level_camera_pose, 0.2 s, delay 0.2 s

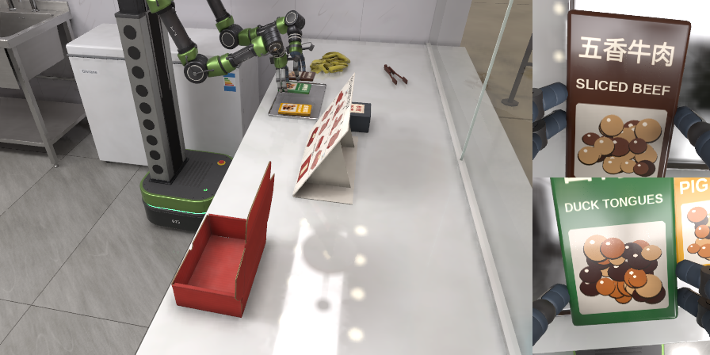R 74 781 1754, 18 98 -4, -22 0 -98, 80, tips 0 -48 145, 12 49 147, -12 49 146. L 146 783 1876, 18 98 -5, -24 0 -97, 80, tips 0 49 145, 12 -48 147, -12 -48 147. Base. Camera 1661, -1 60 80, 100 1 0
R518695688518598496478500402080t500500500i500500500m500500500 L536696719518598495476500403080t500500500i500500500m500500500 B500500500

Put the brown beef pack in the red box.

R499678682528596493476500403065t500516499i500486499m500486499 L522678732528596493476500403065t500484499i500514500m500514500
